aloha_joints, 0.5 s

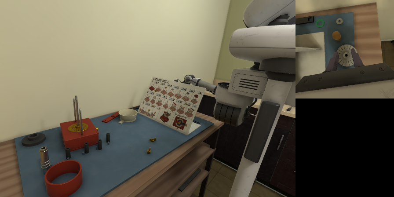R joints 88 84 -80 94 -93 70 -4, 752 -343 991, 49 8 -87, 16 -99 0, 39. Torso joints 671. Base. Camera 86 656 1362, 66 -69 -30, -70 -71 7
[1.541, 1.474, -1.396, 1.647, -1.618, 1.228, -0.069, 0.35, 0.671, 0.000, 0.000, 0.000]

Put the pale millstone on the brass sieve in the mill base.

[1.545, 1.459, -1.413, 1.654, -1.636, 1.213, -0.063, 0.35, 0.671, 0.000, 0.000, 0.000]
